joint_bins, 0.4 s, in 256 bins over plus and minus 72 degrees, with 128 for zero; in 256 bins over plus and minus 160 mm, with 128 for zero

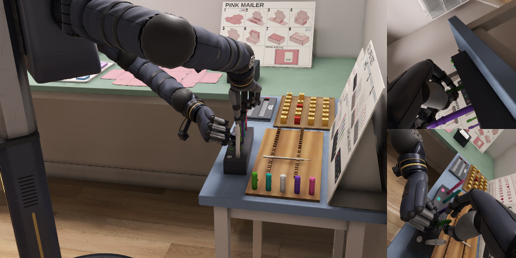R joints 84 84 -106 120 90 -35 -20, 421 -298 130, 0 0 -100, 65 76 0, 20, tips 15 30 125, 24 64 125, 7 65 125, -10 41 66, -21 39 59. L joints 45 0 -93 77 -17 -1 -17, 417 -297 68, 70 -67 -26, 69 72 0, 0, tips 15 -38 123, 16 -56 125, 6 -44 68, -10 -40 61, -21 -39 55. Torso joints 740. Base. Camera -205 -1308 615, 40 83 -39, 89 -45 -5

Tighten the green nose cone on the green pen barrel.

128 128 128 128 128 128 128 52 128 128 128 128 128 128 128 128 128 128 128 128 128 128 128 128 128 128 128 128 128 128 1 128 128 128 128 129 128 128 128 125 128 127 126 128 127 126 128 128 128 128
